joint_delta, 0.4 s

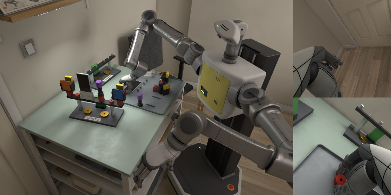R joints 103 88 -122 127 -127 71 -62, 475 -423 24, 0 0 -100, 65 -76 0, 20, tips 16 32 134, 26 68 135, 7 69 135, -11 44 69. L joints 66 86 -48 126 72 -76 60, 604 339 233, 0 0 -100, -100 0 0, 104, tips 9 10 133, 25 -112 135, 6 -113 135, -11 -113 131. Torso joints 625. Base. Camera 784 713 872, -30 -74 -61, -93 38 0

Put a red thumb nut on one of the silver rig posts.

R521518506505521510473485t501516495i499493498m500492497r500500495 L500500500501500500500500 B500500500
